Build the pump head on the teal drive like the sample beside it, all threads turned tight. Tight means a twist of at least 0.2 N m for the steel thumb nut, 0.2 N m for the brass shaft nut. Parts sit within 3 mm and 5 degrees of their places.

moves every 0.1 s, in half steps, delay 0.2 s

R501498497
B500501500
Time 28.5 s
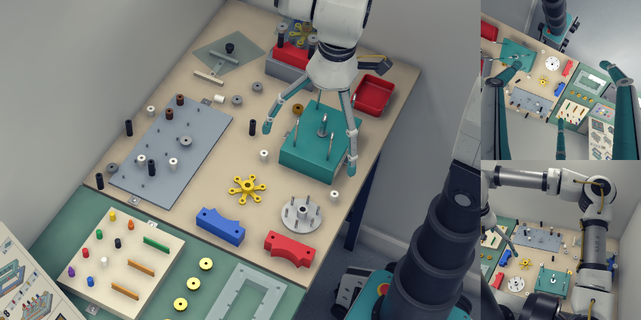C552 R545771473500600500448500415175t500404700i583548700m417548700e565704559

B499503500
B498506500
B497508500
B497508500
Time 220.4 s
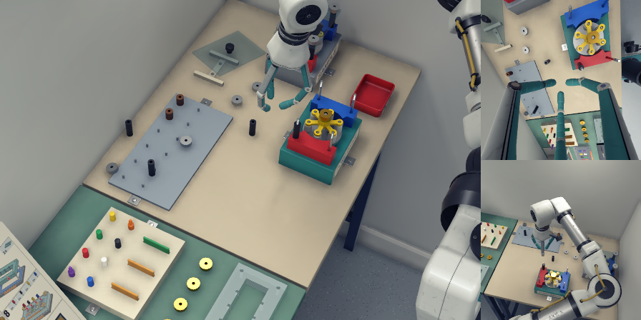C552 R526813527489599504528507404024t500482699i516509699m484509699e619753553

R347556523506516515500
R347558523506516515500
R347560523504516516500
R348558525504514516500
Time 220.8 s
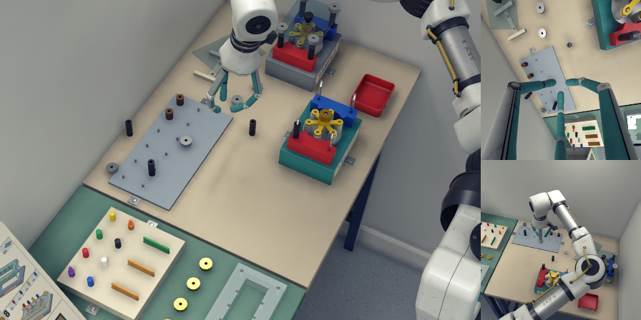C552 R500821531483598508519511402024t500482699i516509699m484509699e601753549

R348558525503514514500
R349556524503514514500
R357554522504512512500
R373548518504510512500
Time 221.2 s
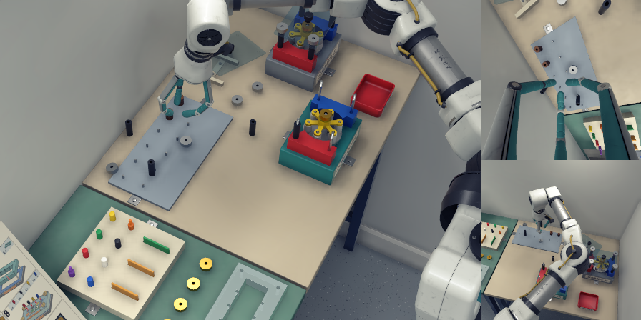C552 R475831536477597510510513401024t500482699i516509699m484509699e582758543

R399538515
R427526512
R458514506
hold
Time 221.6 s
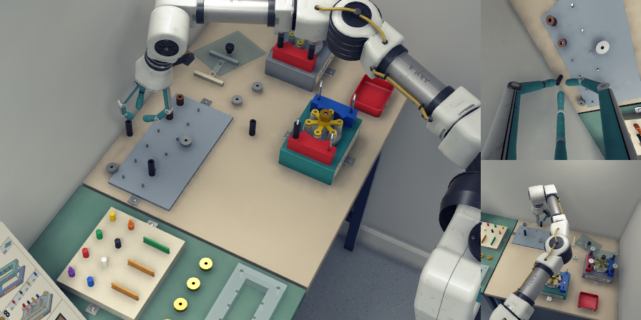C552 R455839539473596513505514401024t500482699i516509699m484509699e565766532

hold
hold
hold
R497510499501502502500t500501500i499499500m501500500
R495522503t500503500i496497499m505497499
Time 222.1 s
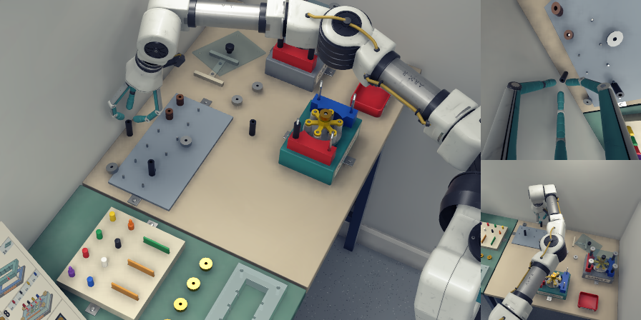C552 R451840540472595513504515401024t500482699i516509699m484509699e561768529

R496532502t500501500i499499500m501500500
R497534499t500503499i495497498m505497498
R501532497t500499501i501501501m498501501
R501526497t500499501m498501501
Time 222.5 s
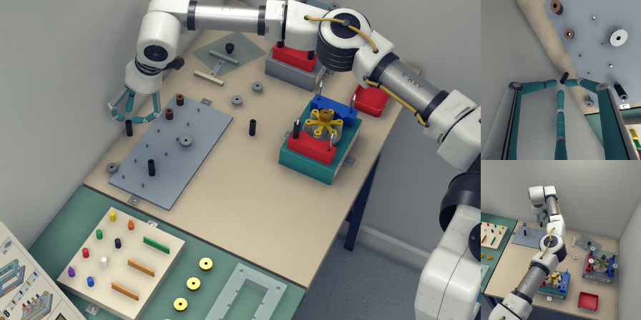C552 R450843541472595514503515401018t500484699i513508699m487507699e560770528

R501522497
R501518497
hold
R503506496
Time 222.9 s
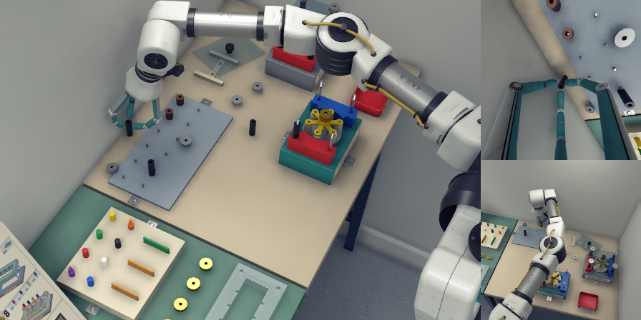C552 R450848541472595514503515401020t500483700i514508700m486508700e560772529

hold
hold
R501498497
hold
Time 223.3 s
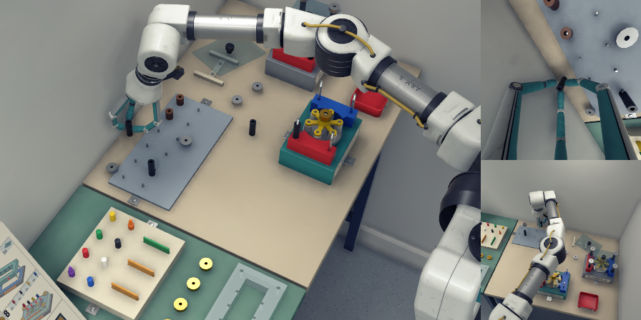C552 R450850541472595514503515401020t500483700i514508700m485508700e560773529

Rt500501500i499499500m501499500
Rt500506498i493496498m507496498
Rt500503500i498499500m502499500
Rt500503499i497498499m504498499
Rt500507498i491495497m509495497
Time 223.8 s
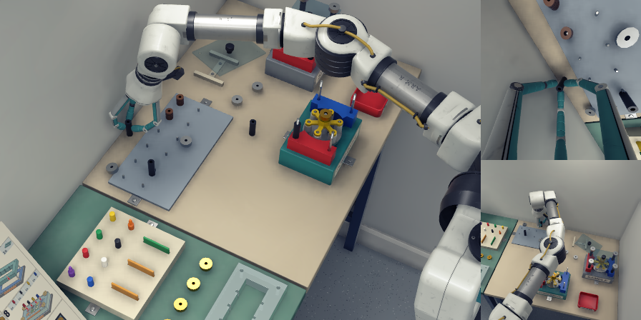C552 R450850541472595514503515401013t500486699i511506699m489506699e560773529

Rt500513495i484491493m517491493
R503488496t500513495i484490492m516490492
R503470496i485491493m515490493
R513446500
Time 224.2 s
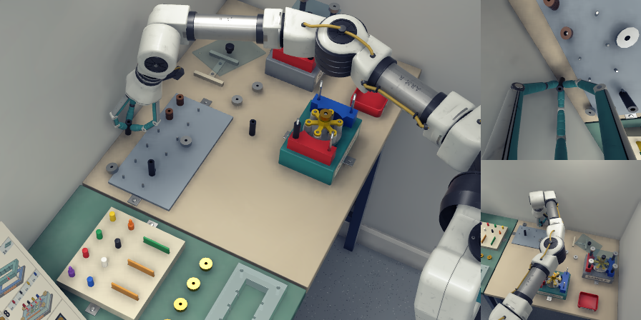C552 R450850541472595514503515401009t500488698i509506698m491506698e560773529

R534424500499500498500
R568416504498500496500i487490494m513489494e551446541
R604424508497500495500
R634436513496500493500
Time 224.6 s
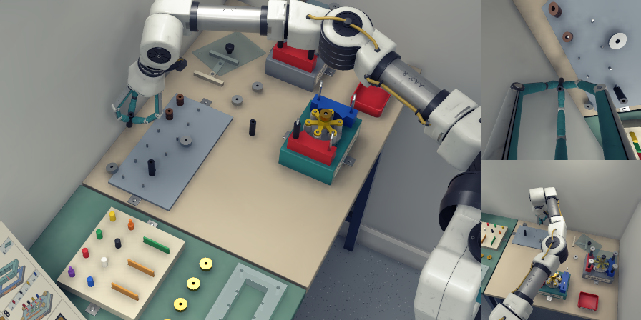C552 R451844541472595514503515401008t500488698i508506698m492506698e562770530

R648448514495500491500
R652452514494502489500
R654454513494502489500
R654456513494502489500i488489494
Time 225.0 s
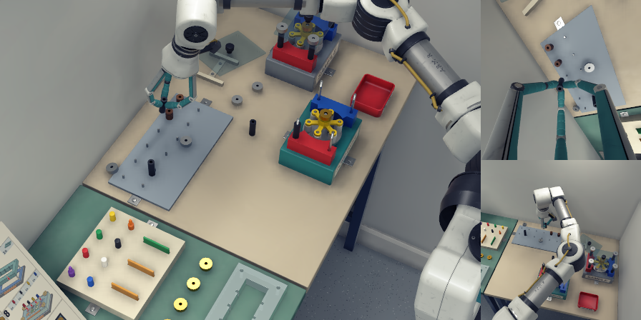C552 R470833543474596512503514401008t500488698i508506698m491506698e578761541

R656456512494502489500
R654456513495502487500
R654454513495502487500e622494528
R654454513495500487500m512488494e622494521
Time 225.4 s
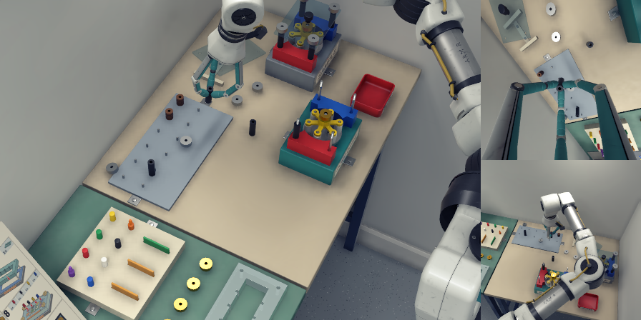C552 R499825546480597510503510401008t500488698i508505698m492506698e599757550

R654454513494500489500
R654456513494500489500
R652456514495502491500
R645458513495502491500
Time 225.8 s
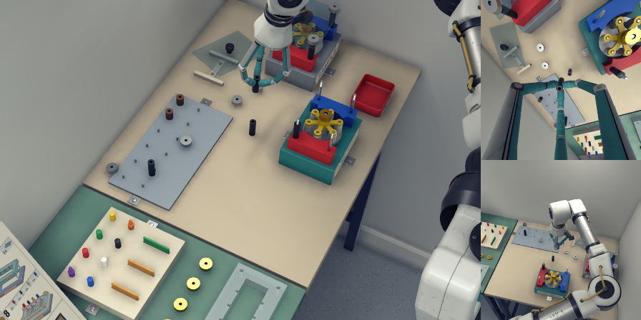C552 R524818548486599507503508400008t500487698i508505698m491505698e620756554

R633460511
R613468508498500492500i489489495
R584474505
R556482502
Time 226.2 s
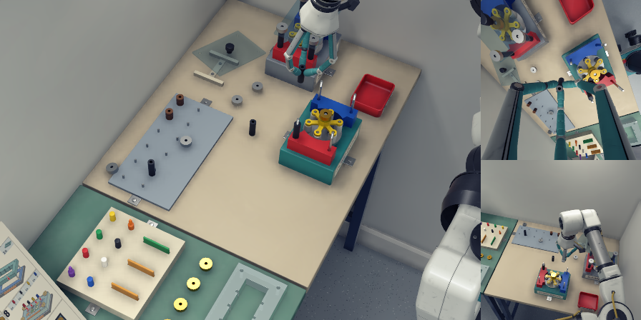C552 R548812551489599505502505400008t500487698i508505698m491505698e640760555

R530488500
hold
hold
hold
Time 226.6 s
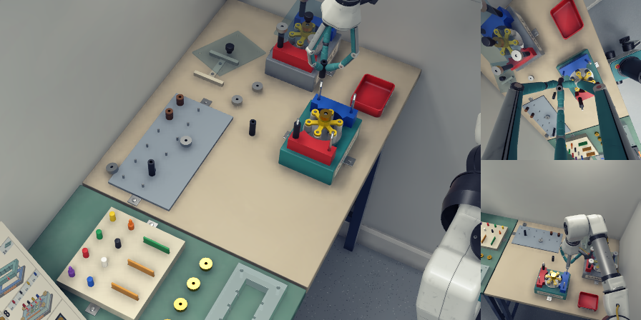C552 R557809551491599505503505400008t500487698i508504698m491505698e648762554

R500498496
R500498496500502500500
R500500496500504500500m511488494
R499504494498506501500
R501508493499506503500
R501510493
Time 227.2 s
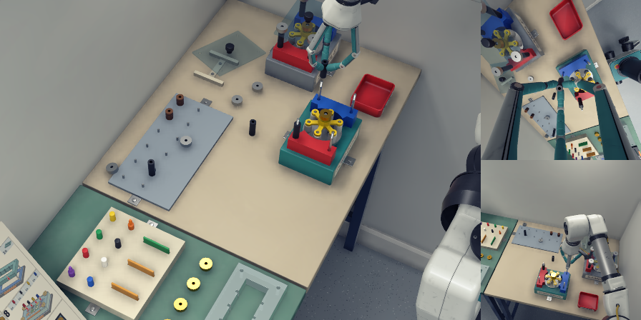C552 R557809551491600505502505400008t500487698i508504698m491505698e648762554

R502514495
R500516496i490489495
R501516497
R501514497
